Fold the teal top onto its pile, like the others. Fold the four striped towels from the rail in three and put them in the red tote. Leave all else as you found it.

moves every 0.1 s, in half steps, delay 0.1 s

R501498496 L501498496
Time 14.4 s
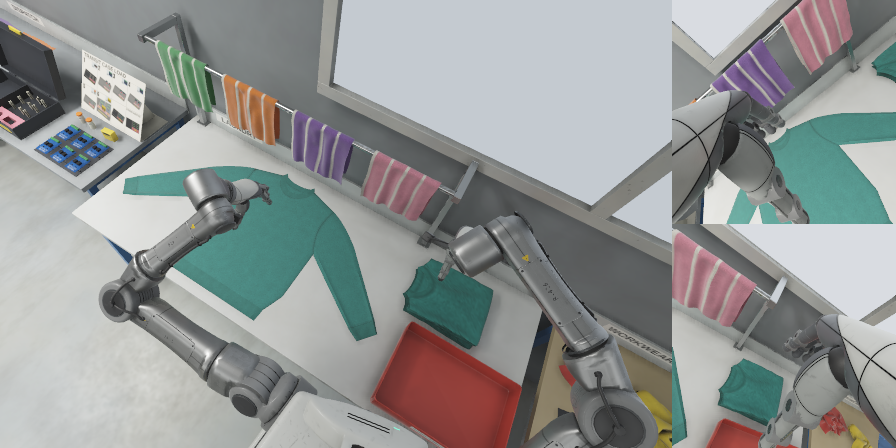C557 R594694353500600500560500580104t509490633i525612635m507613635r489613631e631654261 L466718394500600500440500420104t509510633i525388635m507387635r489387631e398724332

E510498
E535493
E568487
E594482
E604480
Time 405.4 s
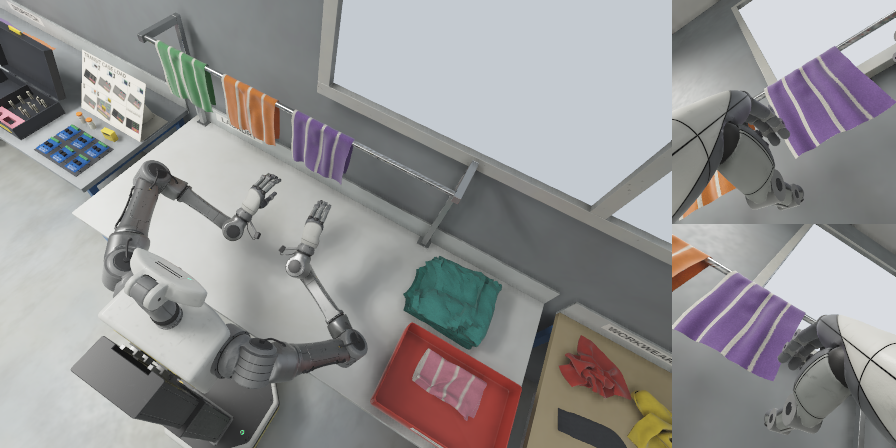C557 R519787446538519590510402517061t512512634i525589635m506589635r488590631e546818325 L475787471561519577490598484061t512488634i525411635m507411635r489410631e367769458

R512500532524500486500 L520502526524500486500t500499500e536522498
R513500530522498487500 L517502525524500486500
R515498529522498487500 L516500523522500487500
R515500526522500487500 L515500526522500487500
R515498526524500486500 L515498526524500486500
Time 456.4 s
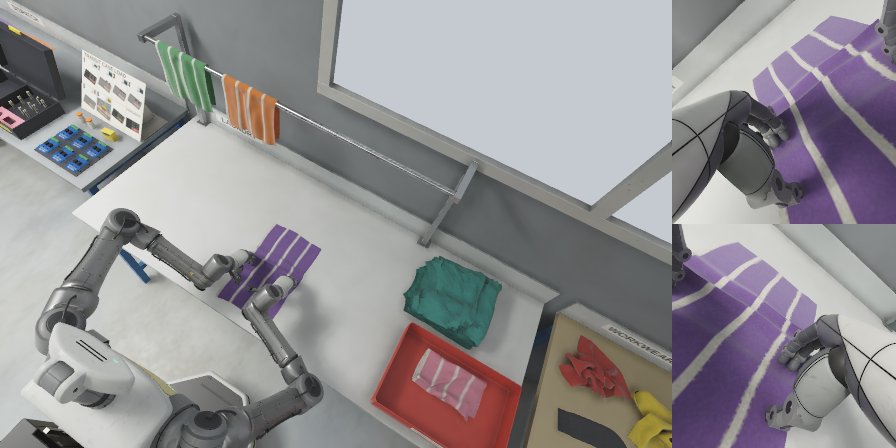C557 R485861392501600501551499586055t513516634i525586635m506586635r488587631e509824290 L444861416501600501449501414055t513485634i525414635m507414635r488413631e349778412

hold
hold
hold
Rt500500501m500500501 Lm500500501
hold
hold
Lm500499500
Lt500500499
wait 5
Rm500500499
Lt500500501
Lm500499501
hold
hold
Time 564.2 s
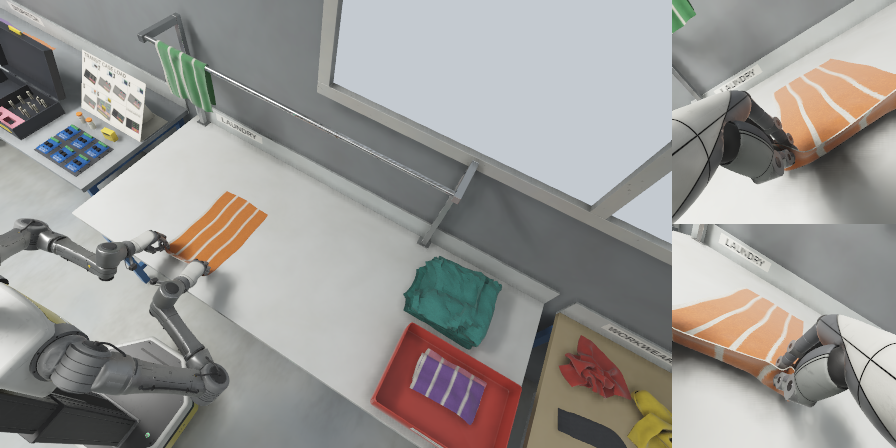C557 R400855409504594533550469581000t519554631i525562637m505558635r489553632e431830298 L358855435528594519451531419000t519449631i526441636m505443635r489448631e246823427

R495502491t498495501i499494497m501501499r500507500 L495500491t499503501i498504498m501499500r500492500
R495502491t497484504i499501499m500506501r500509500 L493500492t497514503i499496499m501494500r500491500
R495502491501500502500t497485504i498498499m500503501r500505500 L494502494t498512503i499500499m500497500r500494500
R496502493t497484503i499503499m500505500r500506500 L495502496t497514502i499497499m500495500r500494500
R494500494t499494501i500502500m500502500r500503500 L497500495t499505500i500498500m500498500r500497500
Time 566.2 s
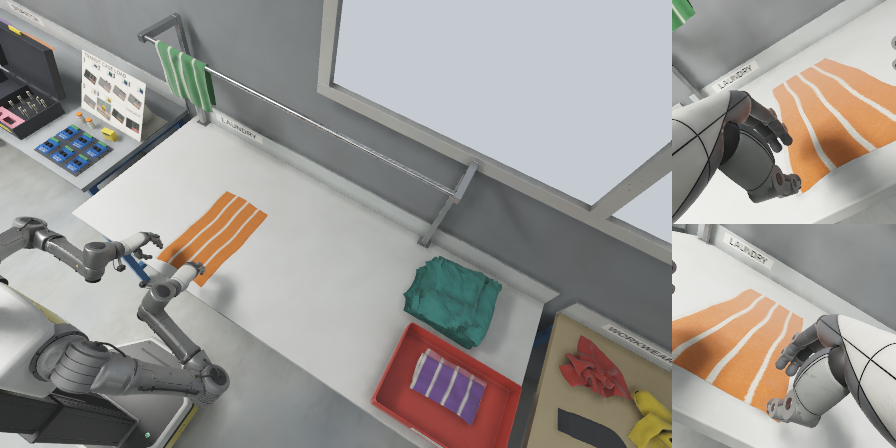C557 R395845401500596528551476583039t514523634i525579635m507579635r489579632e432830297 L353845427524596512449523417039t514477634i525422635m507422635r488421631e246822428

R513462523494500501500t500498500i500502500m500502500r500502500 L513464523496500505500t500502500i500498500m500498500r500498500
R515484526493500499500t499497500i500503500m500503500r500503500 L516482525497500504500t499504500i500497500m500497500r500496500
R517496530495500498500 L518496529498500505500t500502500r500498500
R520500535495502498500t500497500i500503500m500503500r500502500 L521500534499498507500t500503500i500497500m500497500r500497500
R523502540494502497500r500502500 L523502537499498507500
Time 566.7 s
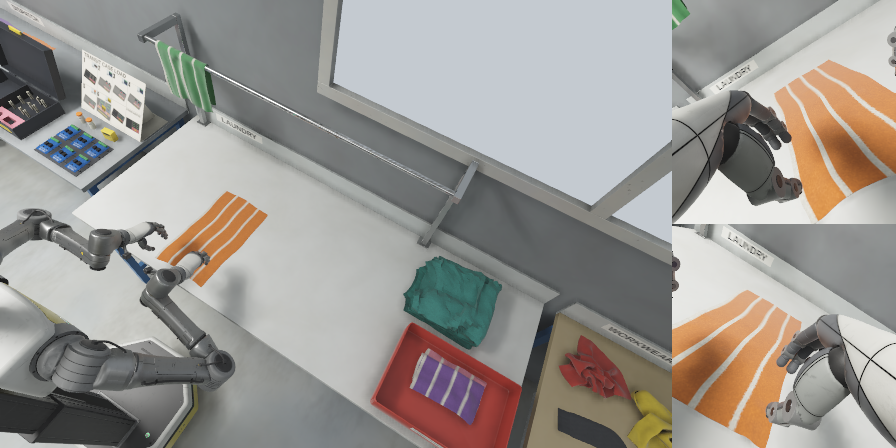C557 R399839408499598522551481584047t513519634i525583635m507583635r489583632e436825308 L358840434520598509448518417047t513481634i525418635m507418635r488417631e252816434

R524502542492500498500t500497500i500502500m500502500r500502500e512480542 L525502541499500507500t500503500i500497500m500498500r500498500e525478520
R525502544492500498500i500502500m500502500r500502500e513478539 L526502543499500507500m500498500r500498500e526476522
R526502543494502497500t500498500i500502500r500502500e507482537 L526502543499498507500t500502500i500498500m500498500r500498500
R524502539495502498500t500498500i500502500m500502500r500502500 L524502539498498505500t500502500i500498500m500498500r500498500
R521502537495500498500t500498500i500502500m500502500r500502500 L522502536498500505500t500502500m500498500r500498500
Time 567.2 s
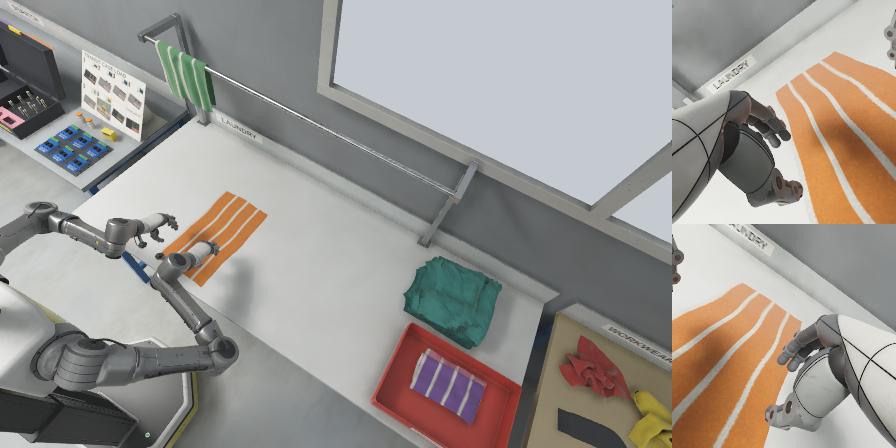C557 R406841420502599515552487584053t513516634i525586635m507586635r489586632e438821318 L365841445512599508448513416053t513484634i525414635m507414635r488414631e259811439

R516502532496500497500t500497500i500502500m500502500r500503500 L519500530498500505500t500502500i500498500m500498500r500498500
R512500525497500499500i500502500m500502500 L514500524t500502500i500498500m500498500r500498500
R509500516497500499500 L509500516501500502500
hold
L500498500500500500500
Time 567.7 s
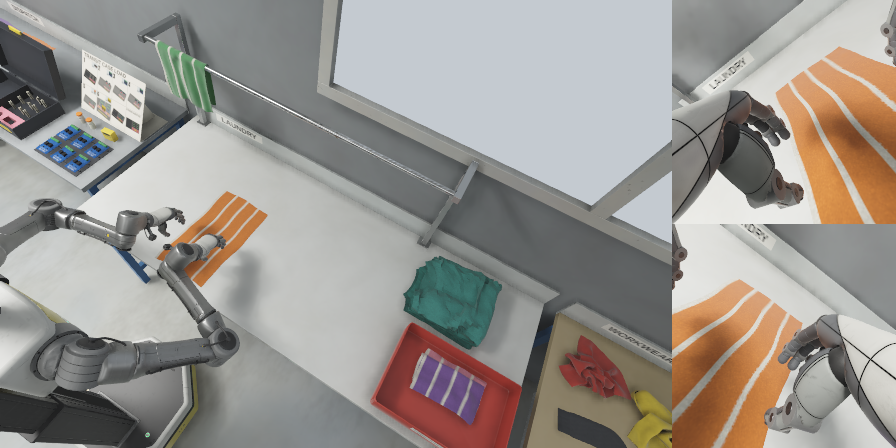C557 R410842427502599510552490585059t512513634i525588635m507588635r489589632e438818325 L369842452508599507447510416058t513486634i525412635m507412635r488411631e264809440

hold
R499498498 L499498498
R502504499 L502506499
R505518504497500499500 L505518502499500503500
R508532507494500501500 L509532504496500505500
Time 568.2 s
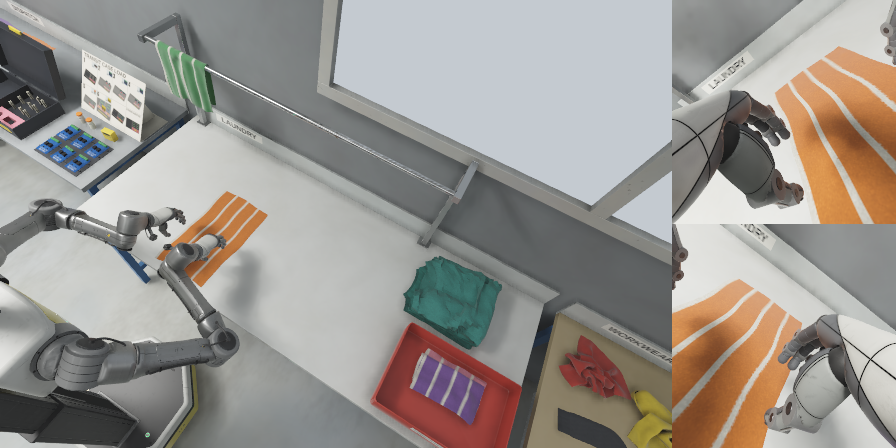C557 R411843427502599510552490585059t512513634i525588635m507589635r489589632e438818324 L369843452508599506447510415059t512486634i525412635m507412635r488411631e264809440

R509540508492502502500 L511540508496498505500e517506497
R509542508494502501500 L513544507497498506500
R509542508494500501500e497502506 L513542507497500506500
R508538507494500501500e497498506 L512538505496500505500
R507532505496500500500 L509532504497500504500
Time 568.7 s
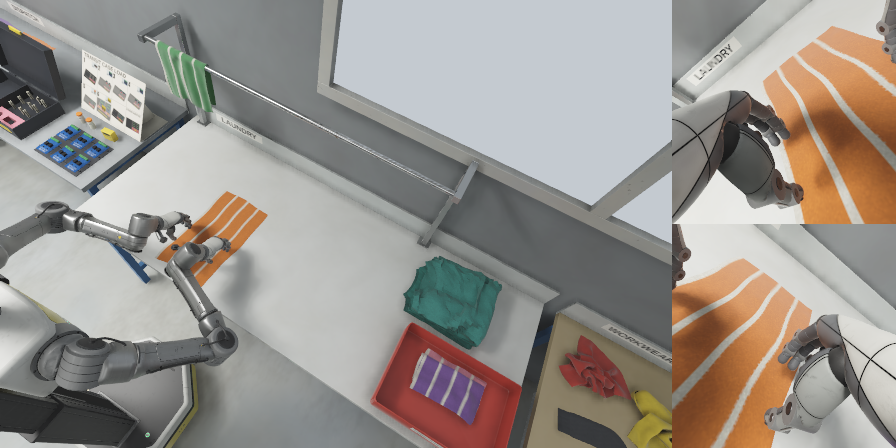C557 R414854429501600503552497585059t512513634i525588635m507589635r489589632e436820326 L373854454502600502448503415059t512486634i525412635m507412635r488411631e269811439

R504522503497500499500 L505520502
L501508502498500501500
R500500500500500500500
hold
hold
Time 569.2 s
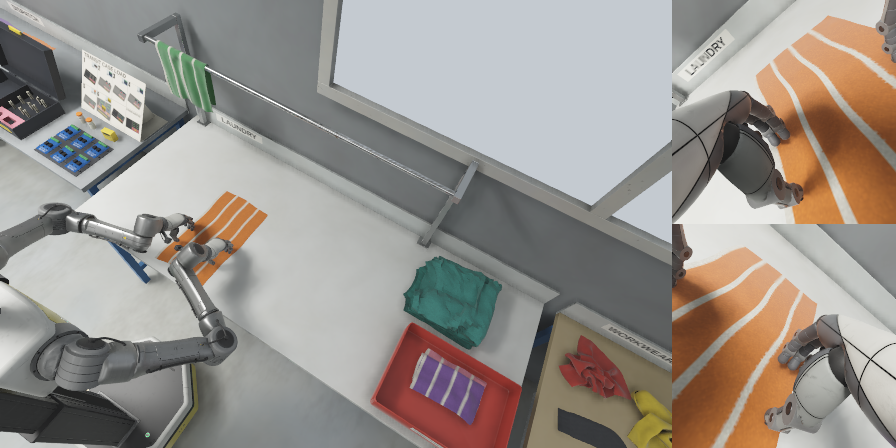C557 R415858430501600501553499585059t512513634i525588635m507589635r489589632e436820326 L374858455500600501448501415059t512486634i525412635m507412635r488411631e271812438

L499500498
R499500498 L499502498
R499504498 L499504498
R496506497 L497506499
R497504499 L497506499
R499504498 L499506498
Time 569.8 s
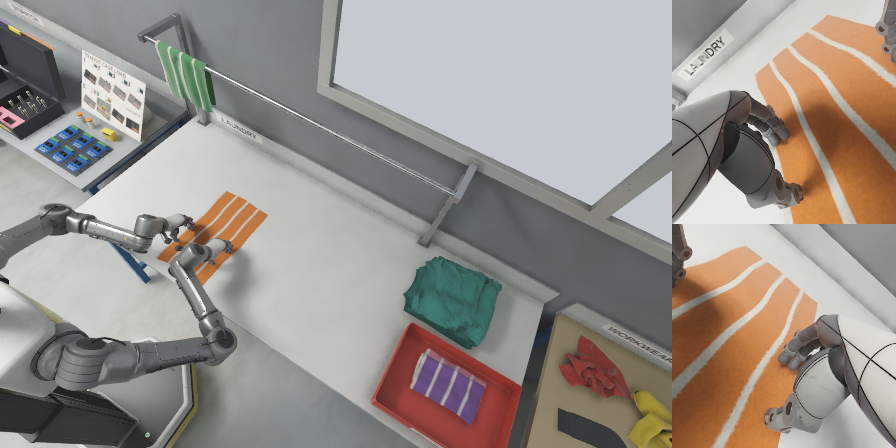C557 R415859430501600501552498585059t512513634i525588635m507589635r489589632e435821326 L374859455500600501448501415059t512486634i525412635m507412635r488411631e271812438

R499504498 L499506498
R499504498 L499506498
R499504498t501504500i500497500m500497500r500497500 L496504497t501496500i500503500m500503500r500503500
Rt501506500i500495500m500495500r500495500 Lt501495500i500505500m500505500r500505500
Ri500495500r500495500 L499502498t501495500
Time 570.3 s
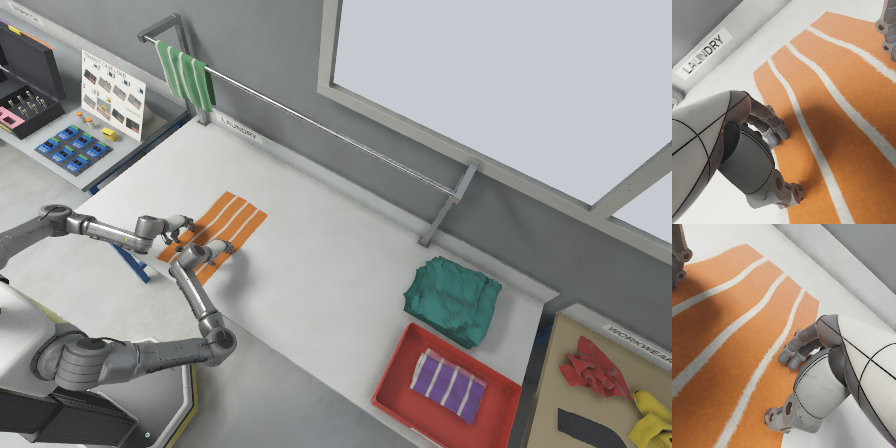C557 R415861430501600501552498585058t513514634i525588635m507588635r489589632e435821325 L374861455500600501448501415058t513486634i525412635m507412635r488412631e271813437

Rt501504500i500495500m500495500r500495500 L500504500t501496500i500505500m500505500r500505500
Rt501504500i500495500m500495500r500495500 Lt501496500i500505500m500505500r500505500
Ri500495500m500495500r500495500 L499506498m500505500r500505500
Rt501504500i500495500m500495500r500494500 Lt501495500i500504500m500505500r500505500
Rt501504500i500496500m500495500r500494500 L499504498i500504500m500504500r500505500
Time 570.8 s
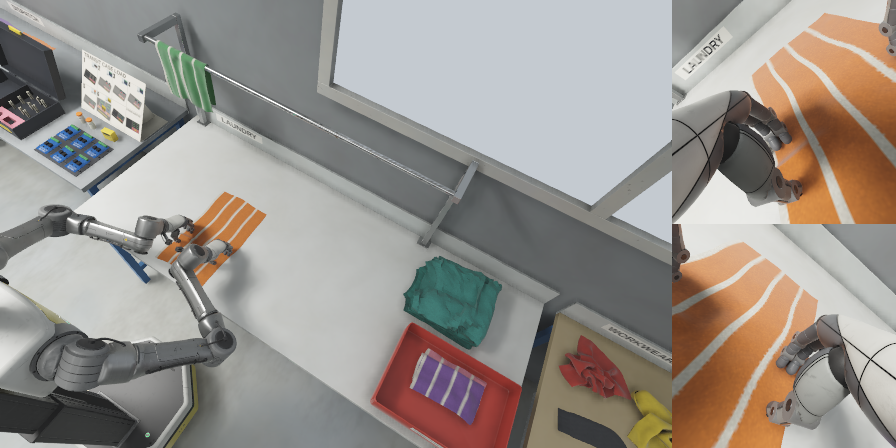C557 R415861430501600501552498585042t514521634i525579635m507580635r489580632e435821325 L374861455500600501448501415046t513482634i525420635m507420635r488420631e271813437

Ri500496500m500495500r500494500 Lt501495500i500504500m500504500r500504500
R498500501t501504500i500496500m500495500r500494500 Lt501495500i500504500m500504500r500505500
R497502499t501504500i500496500m500495500r500494500 Lt501494500i500504500m500504500r500504500
R499504498t501504500i500495500m500495500r500494500 Lt501494500i500504500m500504500r500504500
R499506498t501504500i500495500m500495500r500494500 L497504499t501494499i500504500m500504500r500504500
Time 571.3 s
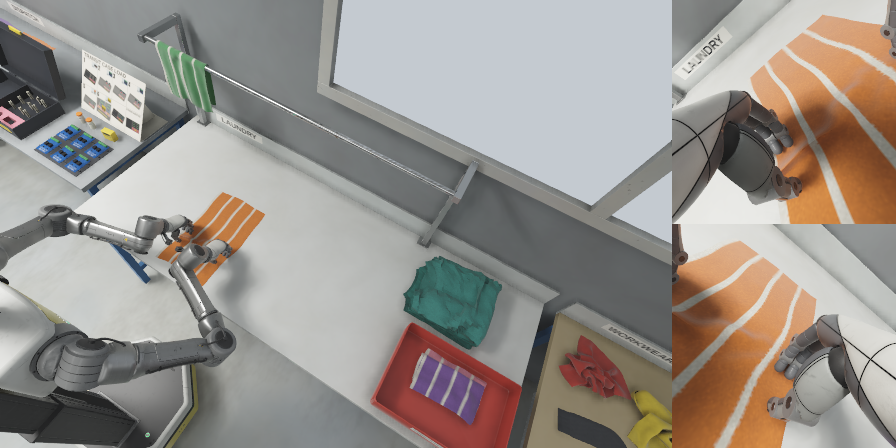C557 R414861430501600501552498585030t515526634i525573635m507572635r489571632e435821326 L374861455500600500448500415037t514479634i525426635m507426635r488427631e271813437

Rt501504500i500495500m500495500r500494500 Lt501494499i500504500m500504500r500504500
R500504500t501504500i500495500m500495500r500494500 Lt501494500i500504500m500504500r500504500
Rt501505500i500495500m500495500r500494500 Li500504500m500504500r500504500
Rt501505500i500495500m500495500r500494500 L499506498t501496500i500504500m500504500r500504500
Rt501505500i500495500m500495500r500494500 L499506498t501495500i500504500m500504500r500505500
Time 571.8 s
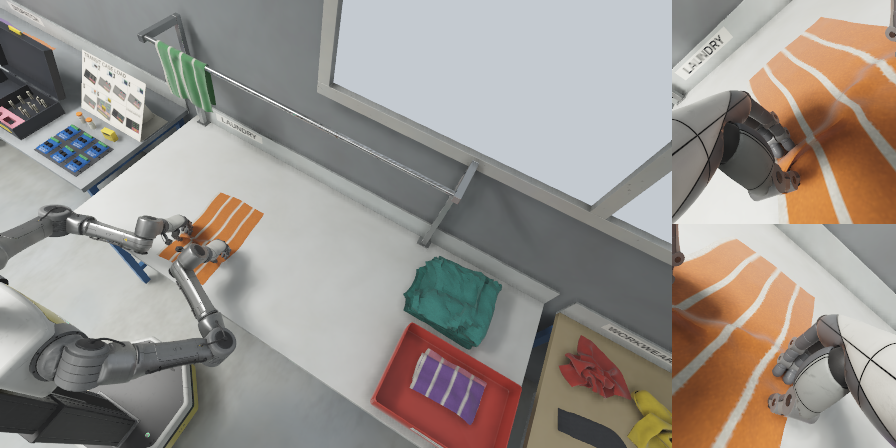C557 R415861430501600501552499585019t515530634i525565635m507564635r489561632e435821326 L374861455500600501448501415024t515472634i525432635m507432635r488433631e271813437

Rt501505500i500495500m500495500r500494499 Lt501494500i500504500m500504500r500505500
Rt501505500i500495500m500495500r500494499 Li500504500m500504500r500505500
Rt501505500i500495500m500494500 Lt501495500i500504500m500505500r500505500
Rt501505500i500494500m500494500 Lt501494500i500505500m500505500r500505500
Rt501505500i500494499m500494500 Lt501494500i500505500m500505500r500505500
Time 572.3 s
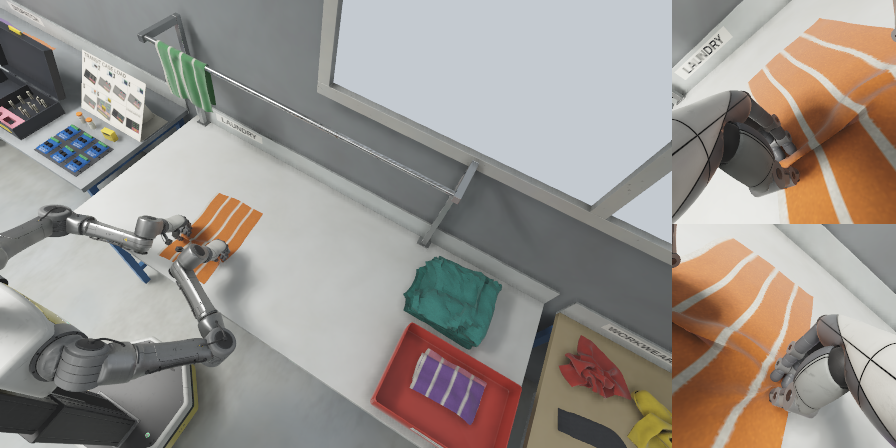C557 R415861430501600501552498585004t516537634i525558636m507556636r489552631e435821326 L374861455500600500448501415014t515468635i525438635m507438635r488441631e271813437

Rt501505500i500495499 Lt501493500i500505500m500505500r500505500
Rt501503499i499497499m500499499 L499506498t500497499i500506500m500505500r500505500
Rt502518494i497489496m499494497 Li500507499m500506500
R499504498t504533485i494481491m498489494 L499506498i499507498m500507499
R498502497t506545476i493475487m498485492 Lt502480495i497509496m499504498
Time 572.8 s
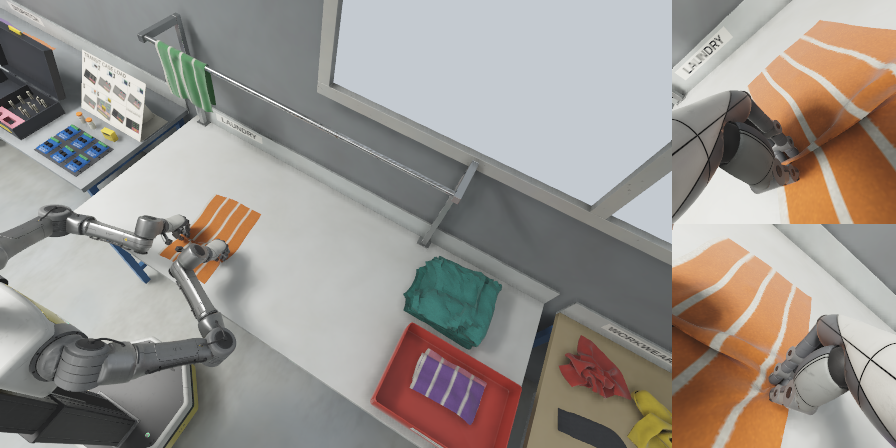C557 R415861430501600501552498585000t516537635i525554636m507553636r489552631e435821326 L374861455500600501448501415007t516467635i526444636m507444636r488448631e271813437

Rt506545476 Lt504465487i496515493m499507495
Rt506545476i492476487 Lt507453476i494521488m499510492
R499504498t506544476 L497506499t506457477m499512493
Rt506544476i493475487 Lt505459478i491518490
R499506498t506544476 Lt505460478i492521489
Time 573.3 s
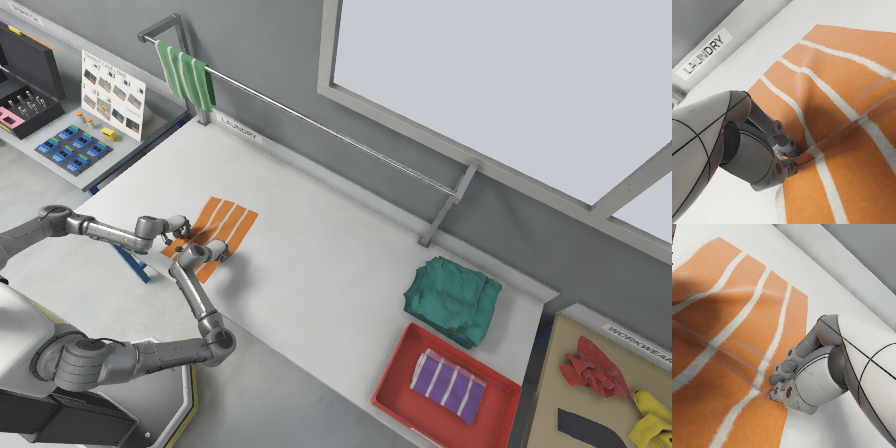C557 R414861430501600502552498585000t517539635i525553636m507554637r489552631e435821326 L374861455500600501448501415000t517459633i527448635m510444635r488449631e271813437

Rt506544476 Lt505460478m496514493
Rt506545476 Lt505460478i492523488m497515493
Rt506545476 Lt505461478
Rt506545476 Lt505461478m504511494
Rt506545476 L497506499t505461478
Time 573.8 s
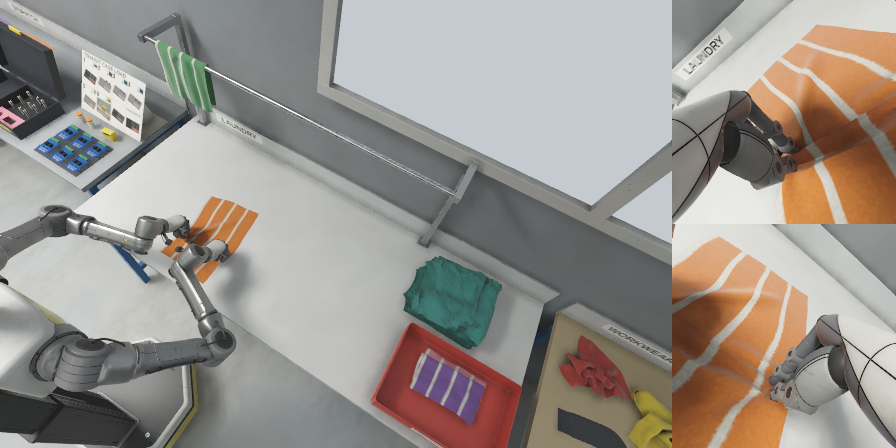C557 R414861430501600502552498585000t517538635i525553635m507554636r489552631e435821326 L374861454501600501448501415000t517457633i526446636m502447634r488451631e271813437

Rt506545476 Lt505461478
Rt506545476 Lt505461478
Rt506545476 Lt505461478
Rt506545476 Lt505461478
Rt506545476 Lt505461478
Rt506545476 Lt505461478
Rt506545476 Lt505461478
Rt506545476 Lt505461478
Rt506545476 Lt505461478
Rt506545476 Lt505461478
Rt506545476 Lt505461478
Rt506542479i494478488m498486492 Lt505461478
R499504498498500501500t503528488i497490495m499494495r500504501 Lt505461478
R499502498t501512497i499500499m499501498r500506501 Lt505461478
R498500501t500501500i500508500m499507499r500509500 Lt505461478
R498496501t500502500i500503499m499503499r500505500 Lt505461478
R497492499t500498500i500506499m499506499r500506500 Lt505461478
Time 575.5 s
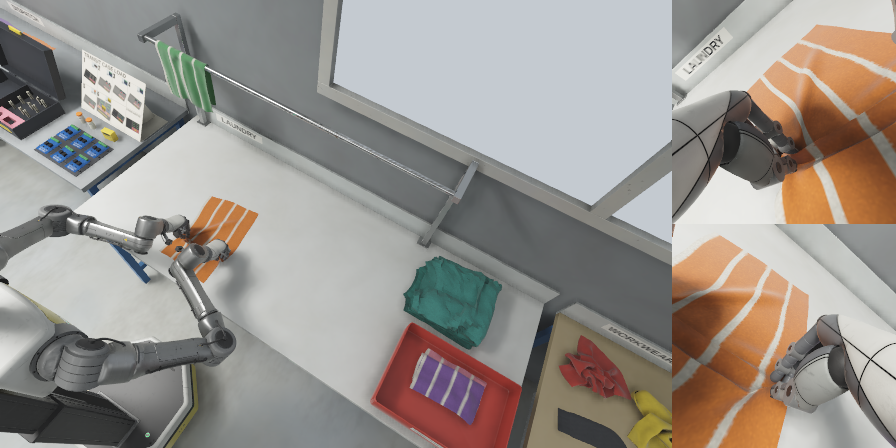C557 R414861430501600501553499585002t517541634i525559636m507559635r489559631e435821326 L374861455501600501448501415000t517457633i526446636m502447634r488451631e271813437

R497488499i500503500m500502500r500503500 Lt505461478
R497486499t499495500i500505500m500505500r500505500 Lt505461478
R497488499t499497500m500502500r500503500 Lt505461478
R497492499t499495500i500505500m500505500r500505500 Lt505461478
R497494499t500497500i500502500m500502500r500502500 L497504499t505461478
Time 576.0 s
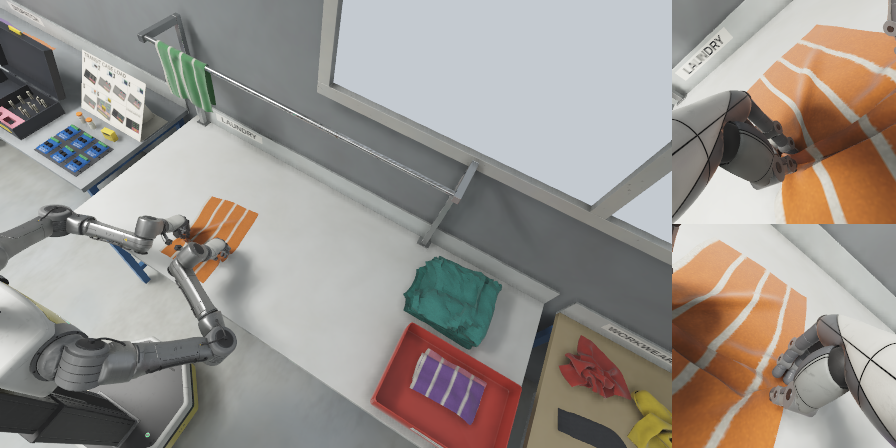C557 R414858430501600501553499585012t516537634i525565635m506565635r489565631e435821326 L374861455501600501448501415000t517457633i526446636m502447634r488451631e271813437

Rt499495500i500505501m500505501r500505500 Lt505461478
R497500499t499493500i500507500m500507500r500507500 Lt505461478
Rt498491500i500510500m500510500r500510500 Lt505461478
Rt499492500i500508500m500508500r500508500 Lt505461478
Lt505461478
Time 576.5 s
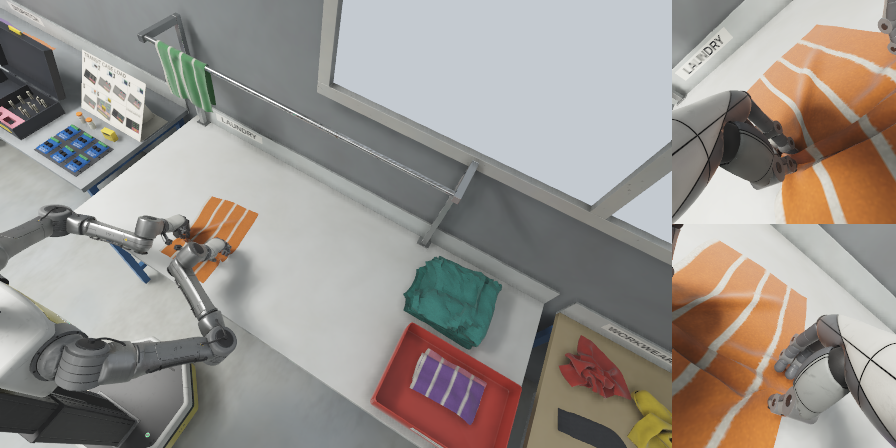C557 R414858430501600501552499585032t515527634i525575635m506575635r489575631e435821327 L374861455501600501448501415000t517457633i526446636m502447634r488451631e271813437

Lt505461478
Lt505461478
Rt500498500i500502500m500502500r500502500 Lt505461478
R497500499t500497500m500503500 Lt505461478
R497502499t500498500m500502500 Lt505461478
R498504501t499497500i500503500m500503500r500503500 Lt505461478
R498504501m500502500 Lt505461478
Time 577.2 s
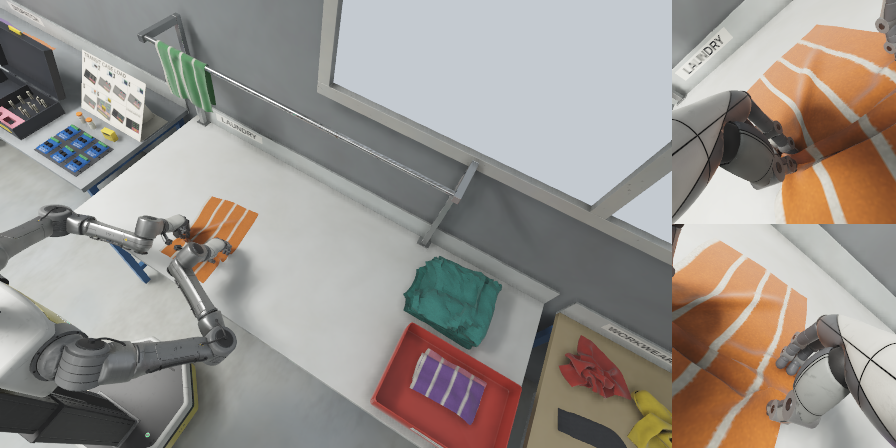C557 R414858430501600501552499585042t514522634i525579635m506580635r489580631e435821327 L374861455501600501448501415000t517457633i526446636m502447634r488451631e271813437

Rt499496500i500505500m500504500r500505500 Lt505461478
R499502498i500503500r500503500 Lt505461478
Lt505461478
Lt505461478
Lt505461478
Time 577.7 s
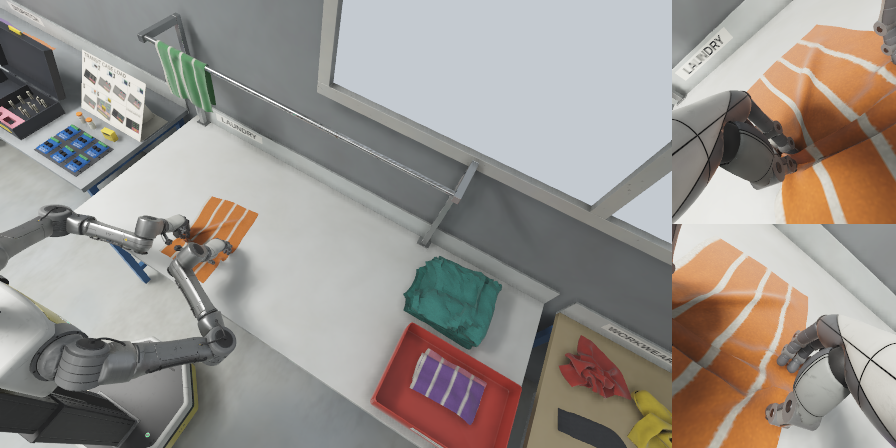C557 R414859430501600501552499585051t513518634i525584635m506584635r489585631e435821326 L374861455501600501448501415000t517457633i526446636m502447634r488451631e271813437

Lt505461478
Lt505461478
Lt505461478
Lt505461478
Lt505461478
Lt505461478
Lt505461478
Lt505461478
R497502499 Lt505461478
R497504499 Lt505461478
R499506498 Lt505461478
R500506500 Lt505461478
R500506500 Lt505461478
Rt501504500i500497500m500497500r500497500 Lt505461478
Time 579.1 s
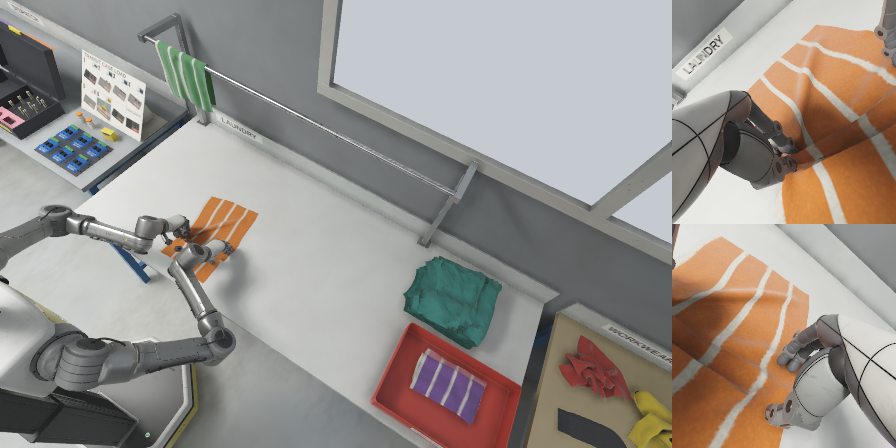C557 R414861430501600501553499585051t513518634i525584635m506584635r489585631e434822326 L374861455501600501448501415000t517457633i526446636m502447634r488451631e271813437

Rt501506500i500495500m500495500r500495500 Lt505461478
R499504498i500495500r500495500 Lt505461478
Rt501505500i500495500m500495500r500495500 Lt505461478
Rt501505500i500495500m500495500r500495500 Lt505461478
Ri500495500m500495500r500495500 Lt505461478
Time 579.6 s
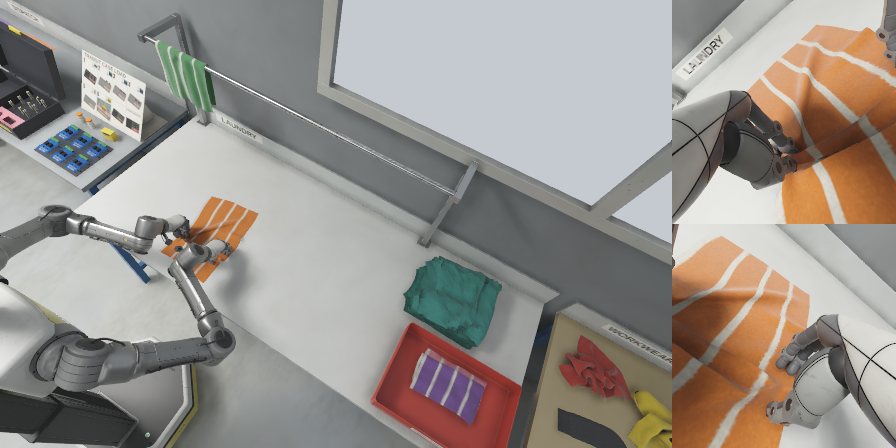C557 R414861430500600501552499585042t514521634i525579635m506579635r489579631e434822326 L374861455501600501448501415000t517457633i526446636m502447634r488451631e271813437

Rt501505500i500495500m500495500r500495500 Lt505461478
Rt501505500i500495500m500495500r500495500 Lt505461478
Rt501505500i500495500m500495500r500495500 Lt505461478
Rt501506500i500494500m500495500r500495500 Lt505461478
Rt501506500i500494500m500495500r500495500 Lt505461478
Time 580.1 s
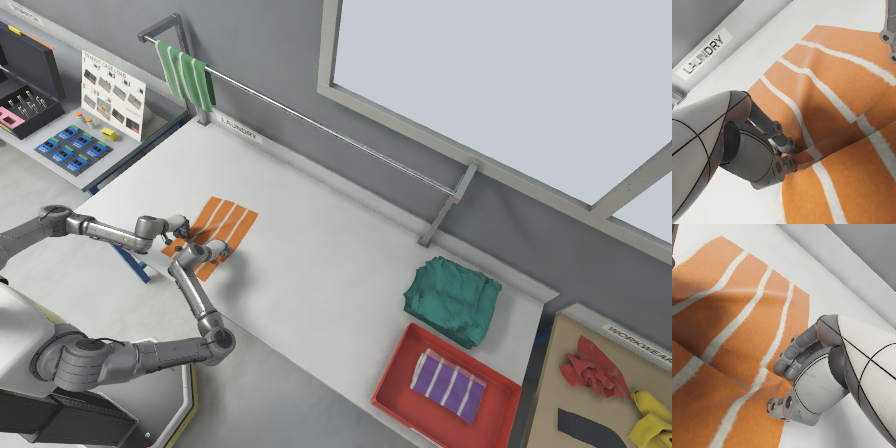C557 R414861430500600500552499585029t514525634i525571636m506571635r489571631e434822326 L374861455501600501448501415000t517457633i526446636m502447634r488451631e271813437

Rt501506500i500494500m500495500r500495500 Lt505461478
Rt501506500i500494500m500495500r500495500 Lt505461478
Rt501506500i500494500m500495500r500495500 Lt505461478
Rt501507500i500494500m500495500r500495500 Lt505461478
Rt501507500i500493500m500495500r500495500 Lt505461478
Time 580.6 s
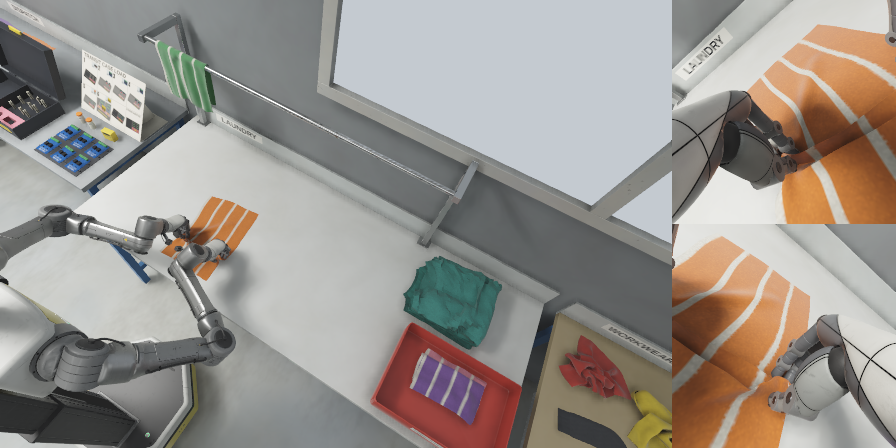C557 R414861430500600501552499585015t515532635i525562636m506563635r489563631e434822326 L374861455501600501448501415000t517457633i526446636m502447634r488451631e271813437

R499504498t501507499i500493499m500495500r500495500 Lt505461478
Rt501508499i499491498m500495500r500494500 Lt505461478
Rt501504499m500494500r500494500 Lt505461478
Rm500494500r500494500 Lt505461478
Rt501509497m500497498 Lt505461478
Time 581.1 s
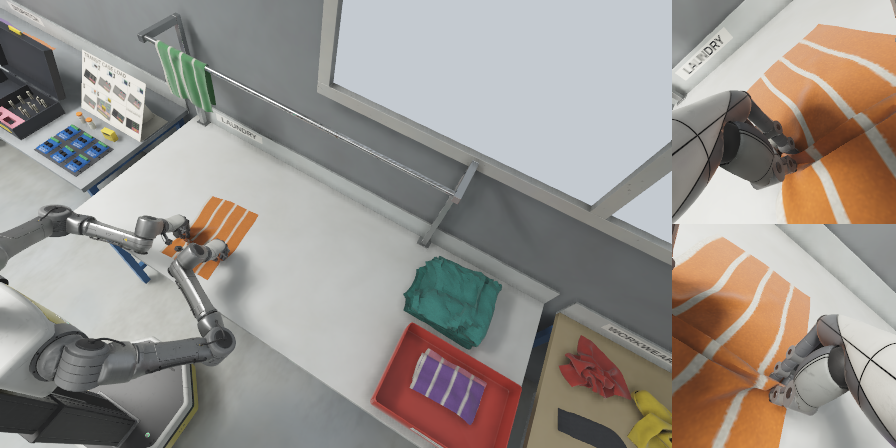C557 R414861430500600501552499585003t516536635i525554636m506557636r489555632e434822326 L374861455501600501448501415000t517457633i526446636m502447634r488451631e271813437

Rt503527491i497487495m499494496 Lt505461478
Rt505541481i494479490m499490493 Lt505461478
Rt506545476i492477487m499487492 Lt505461478
Rt506545476i492478488m499486492 Lt505461478
R499506498t506544476i492477487 Lt505461478
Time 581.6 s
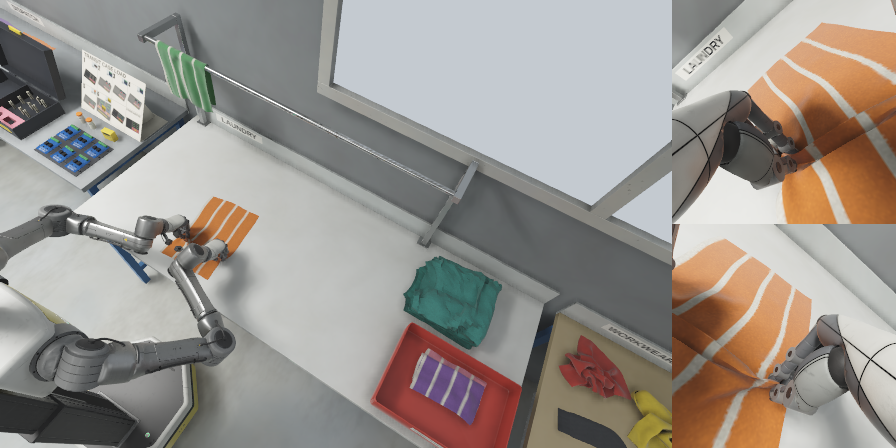C557 R414861430501600501552499585000t516538635i526552635m506556636r489551632e434822326 L374861455501600501448501415000t517457633i526446636m502447634r488451631e271813437

Rt506543477i492476487m501486492 Lt505461478
Rt506542477m504489494 Lt505461478
R499506498t506542477 Lt505461478
Rt506541477m502488493 Lt505461478
Rt506542477i491474486m497485492 Lt505461478
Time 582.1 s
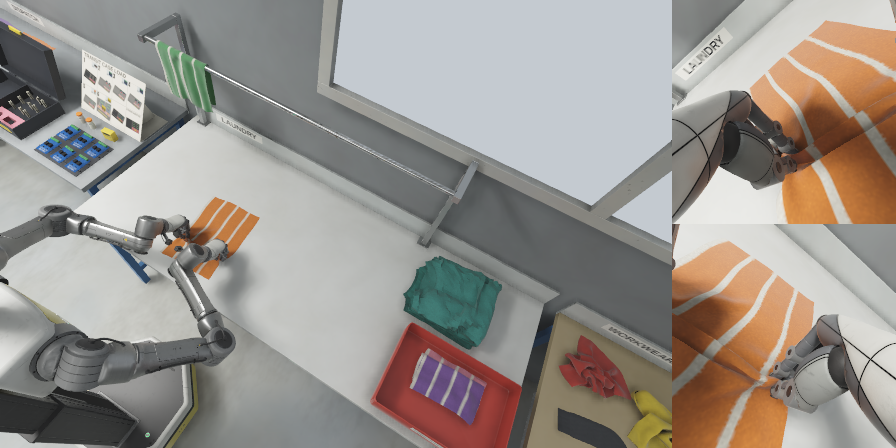C557 R414861430501600501552499585000t517542634i526554636m508556636r489550631e434822326 L374861455501600501448501415000t517457633i526446636m502447634r488451631e271813437

Rt506542477 Lt505461478
R499504498t506542477 Lt505461478
R499504498t506541477 Lt505461478
Rt506541477 Lt505461478
Rt506541477 Lt505461478
R499506498t506541477 Lt505461478
Rt506541477 Lt505461478
Rt506541477 Lt505461478
Rt506541477 Lt505461478
Rt506541477 Lt505461478
R499502498t506541477 L497502499t505461478
R500494500500500500500t506541477 L498494501502500499500t505461478
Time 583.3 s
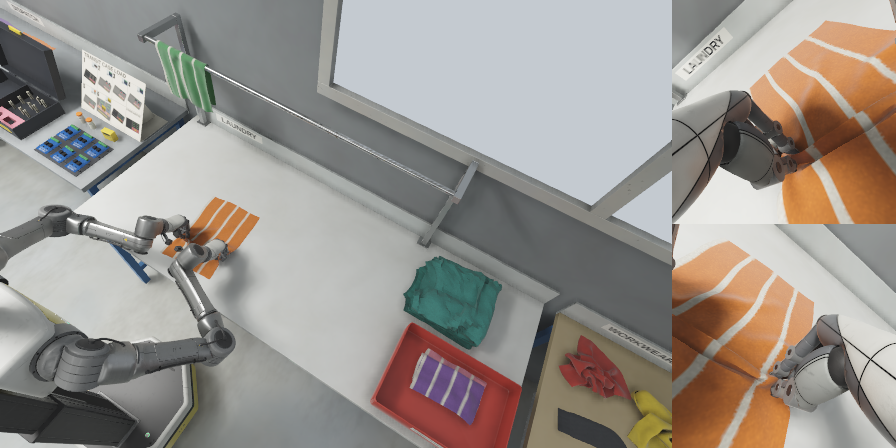C557 R414861430500600501552499585000t517543634i527555636m504554635r489549631e434822326 L374861455501600501448501415000t517457633i526446636m502447634r488451631e271813437

R501484502t506541477 L499484503t505461478
R501474502503500501500t506541477 L499474503501500497500t505461478i492525487
R500466500t506541477 L498468501503500496500t505461478
R501462502504500500500t506541477 L500464500t505461478
R502460503t506541477 L501460502503500496500t505461478
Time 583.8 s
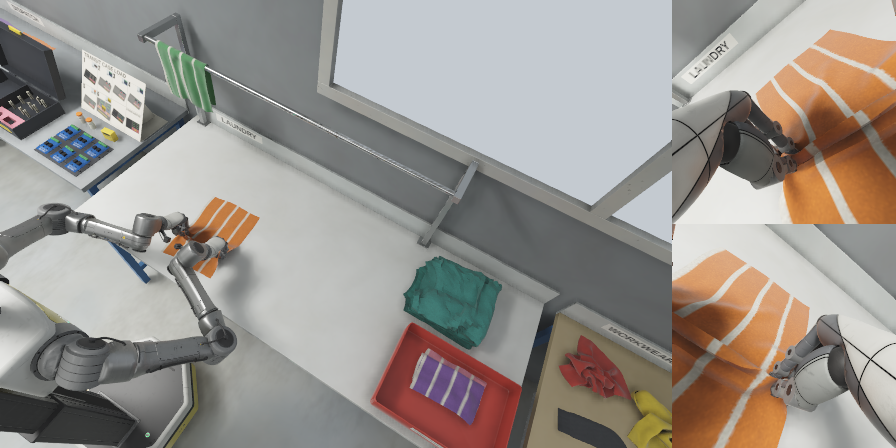C557 R414855431500600502552498585000t517543634i527555636m504554635r489549631e435821327 L374855455503600502448503415000t517457633i526446636m502447634r488451631e270812438

R504456503506500499500t506541477 L502456503504500495500t505461478
R502450503508500498500t506541477 L500450504505500493500t505461478
R502442503511500496500t506541477e514482504 L500442504507500492500t505461478e496480514
R502434503513500495500t506541477 L502436503510500490500t505461478e497476515
R504430503516498496500t506541477 L502430503512500489500t505461478
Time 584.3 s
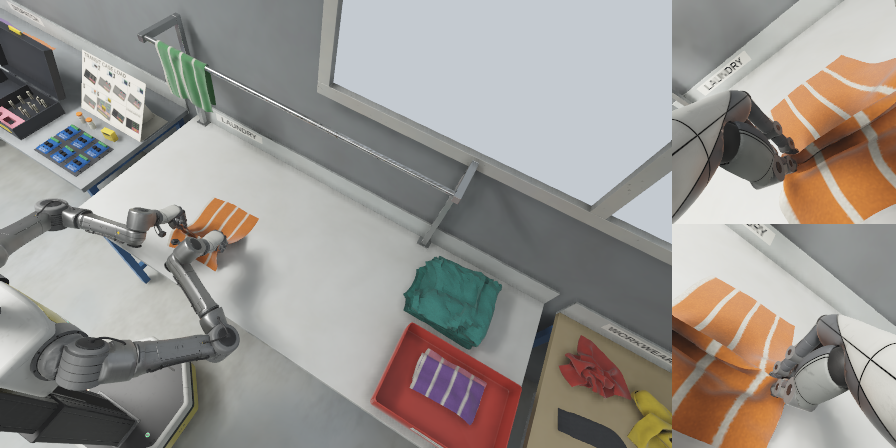C557 R415842432502599510552490585000t517543634i527555636m504554635r489549631e438817328 L375842457509599507448510415000t517457633i526446636m502447634r488451631e270808440

R502428503516498496500t506541477 L501428506512500489500t505461478
R502426503517500493500t506541477m501487493 L503426505514500488500t505461478
R503426505518500492500t506541477 L503426505514500488500t505461478
R504424507518500492500t506541477 L502424508515502487500t505461478e498476513
R506422510518498492500t506541477 L503422510517502486500t505461478e499472514
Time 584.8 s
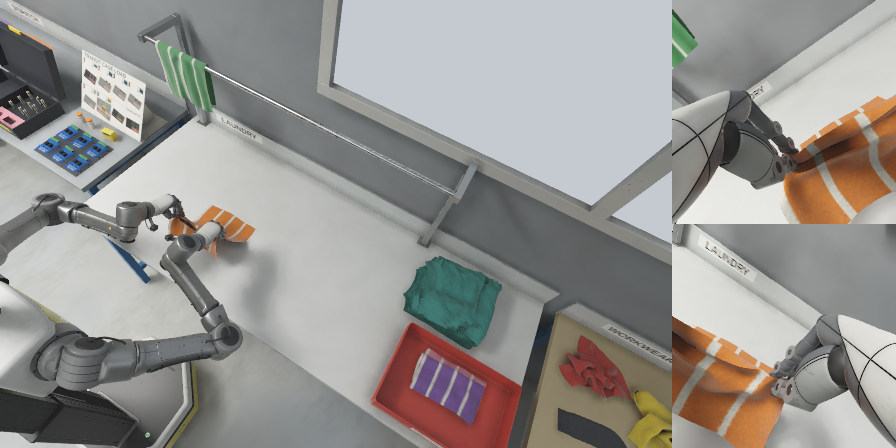C557 R417823435508596526550474582000t517543634i527555636m504553635r489549631e441813328 L377823459520596519450526417000t517457633i526446636m502447634r488451631e269804443

R506420510520498491500t506541477e514476508 L506418510517500486500t505461478e501474513
R508416509524500489500t506541477e514476508 L507418512519500485500t505461478e504476511
R508414509524500489500t506541477 L507416512522502486500t505461478e504476511
R505416509524498489500t506541477 L505416509522502486500t505461478e503476510
R501418506521498488500t506541477 L503416505520500486500t505461478e503476510
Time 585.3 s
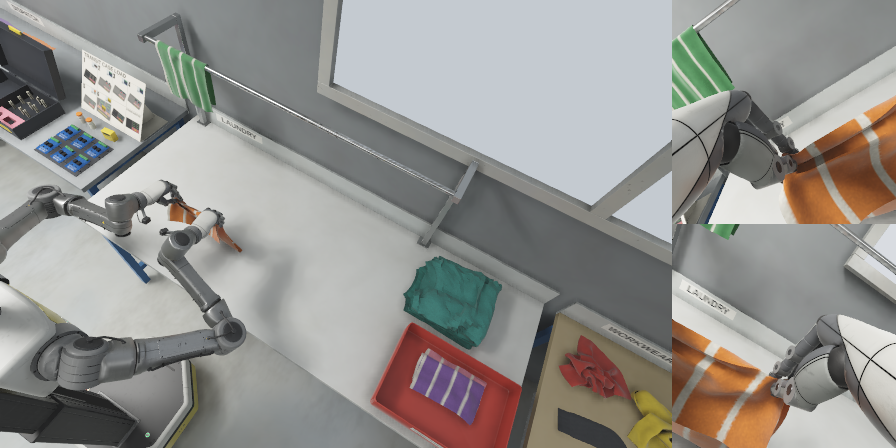C557 R419801438516588544546454576000t517543634i527555636m504553635r489549631e444807331 L379801463532588534454546425000t517457633i526445636m502447634r488451631e269797447

R500422500521500488500t506541477 L498420501520500486500t505461478e505476509
R497420495521500488500t506541477 L495422496520500486500t505461478e503476510
R494418490521500488500t506541477 L494418490520500486500t505461478
R490416487519500489500t506541477 L491416484518500487500t505461478
R488420484519500489500t506541477 L490420483519500489500t505461478
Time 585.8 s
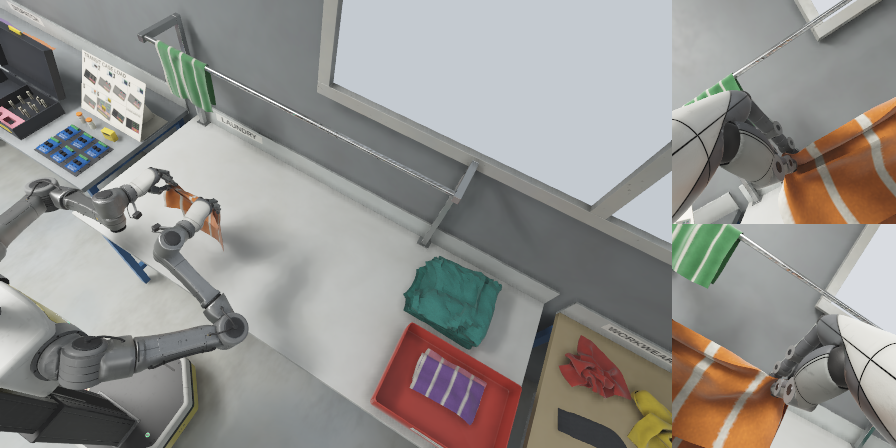C557 R419779439524577559540436566000t517543634i527555636m504553635r489549631e446802333 L379779463542576549460564435000t517457633i526445636m502447634r488451631e270790449

R488424484519500489500t506541477e508478509 L488426484519500489500t505461478e502474508
R489434485516500491500t506541477 L489434485516500491500t505461478e502474508
R490446487511500491500t506541477 L490446487512500493500t505461478e501482506
R494462490508500493500t506541477 L494464490509500495500t505462478e500490504
R497482495505500497500t506541477 L497482495t505462478
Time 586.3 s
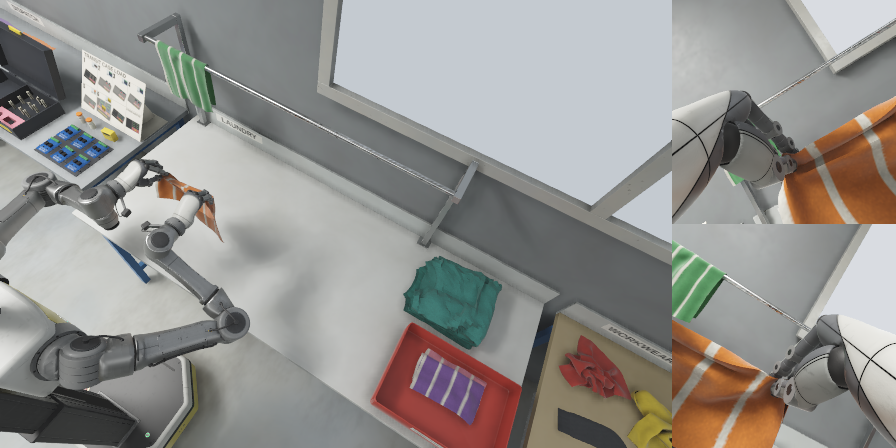C557 R417762435531565569534425556000t517543634i527555636m504553635r489549631e448796336 L377762460548565559466576444000t517457633i526445636m502447634r488451631e271784451

Rt506541477 L499494498502500499500t505461478
Rt506541477 Lt505461478
Rt506541477 Lt505461478
Rt506541477 Lt505462478
Rt506541477 Lt505462478
